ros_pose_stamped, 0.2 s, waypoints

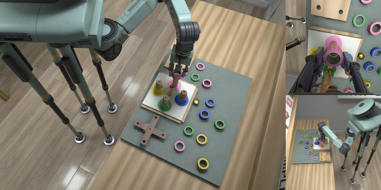R 558 -121 1009, 0 0 -100, 97 -25 0, 43. Base. Camera 419 -686 1819, -2 48 -88, 100 3 0
pose: {position: {x: 0.5578, y: -0.1214, z: 1.0086}, orientation: {x: -0.792, y: -0.611, z: 0.002, w: 0.000}}
gripper: {position: 0.0435}
base: {forward: 0.0000, left: 0.0000, turn_left: 0.000}

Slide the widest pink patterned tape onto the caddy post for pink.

pose: {position: {x: 0.5583, y: -0.1218, z: 1.0064}, orientation: {x: -0.792, y: -0.610, z: 0.002, w: 0.000}}
gripper: {position: 0.0392}
base: {forward: 0.0002, left: 0.0000, turn_left: 0.000}
